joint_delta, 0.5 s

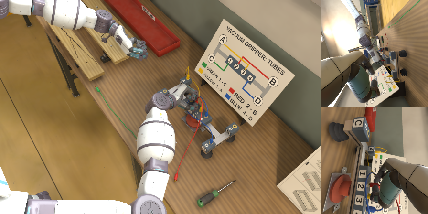R joints 74 30 -74 87 0 -55 12, 909 -99 127, 65 -52 -55, 67 74 10, 0, tips 23 43 134, 27 70 136, 9 56 79. L joints 110 52 -120 82 14 37 1, 846 220 233, 80 -42 -42, 42 90 -11, 9, tips 24 -37 133, 26 -79 135, 9 -55 93. Torso joints 534. Camera 321 -635 1229, 32 46 -83, 82 -57 0

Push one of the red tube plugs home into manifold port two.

R490496500487487511506500t503517492i503484491m500501499 L501498500498500501501499t500500500i500500500m500500500
